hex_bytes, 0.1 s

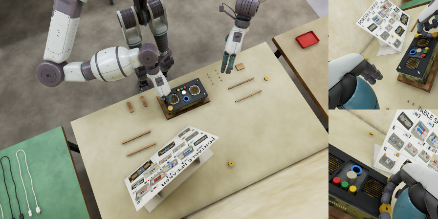R -17 1110 442, 1 100 1, 35 0 -94, 5, tips 22 39 133, 30 75 136, 9 55 80. L 288 992 587, 1 100 0, 19 0 98, 119, tips 21 14 152, 29 -129 154, 6 -130 155. Base. Camera 1185, -1 95 31, 100 1 0

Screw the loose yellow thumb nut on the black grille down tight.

8008008007FD7F78D9FFF80080080080080080080080F7F3800800800800800800000800800800800800800800800800800800800
